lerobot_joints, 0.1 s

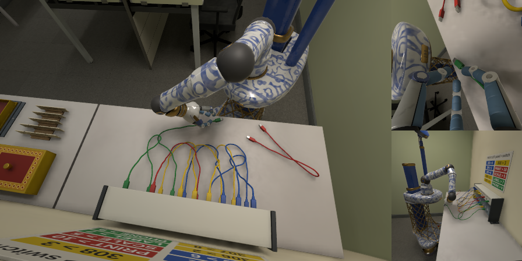R joints -12 63 -47 103 47 93 -17, 354 -35 844, -53 55 -64, 46 -45 -77, 23, tips 0 -20 146, 17 10 147, -17 10 147. Torso joints 527. Base. Camera 706 168 1566, -32 -28 -90, -56 83 -5
{"j1.pos": -12.5, "j2.pos": 62.6, "j3.pos": -46.7, "j4.pos": 103.0, "j5.pos": 46.9, "j6.pos": 93.4, "j7.pos": -17.4, "grip.pos": 17, "thumb_x.pos": 0.0, "thumb_y.pos": -19.8, "thumb_z.pos": 146.3, "index_x.pos": 16.7, "index_y.pos": 9.8, "index_z.pos": 146.9, "middle_x.pos": -17.3, "middle_y.pos": 10.0, "middle_z.pos": 146.7, "t1.pos": 527.2, "forward.pos": 0.0, "left.pos": 0.0, "turn_left.pos": 0.0}

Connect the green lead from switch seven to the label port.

{"j1.pos": -12.9, "j2.pos": 62.8, "j3.pos": -46.8, "j4.pos": 102.9, "j5.pos": 46.7, "j6.pos": 92.9, "j7.pos": -17.2, "grip.pos": 17, "thumb_x.pos": 0.0, "thumb_y.pos": -19.8, "thumb_z.pos": 146.3, "index_x.pos": 16.9, "index_y.pos": 10.0, "index_z.pos": 147.0, "middle_x.pos": -17.6, "middle_y.pos": 10.6, "middle_z.pos": 146.7, "t1.pos": 527.2, "forward.pos": 0.0, "left.pos": 0.0, "turn_left.pos": 0.0}
